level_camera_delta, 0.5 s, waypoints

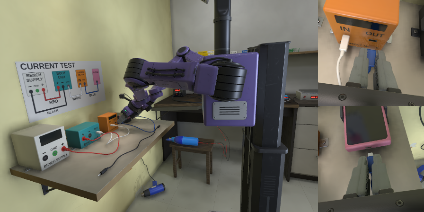R -168 300 1136, -67 69 29, 40 0 92, 11. L -245 301 1007, -67 68 29, 40 0 92, 15. Base. Camera 360, -1 22 98, 100 7 0

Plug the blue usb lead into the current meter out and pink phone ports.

R490500502500503500489 L492500504500498500485 B500500500
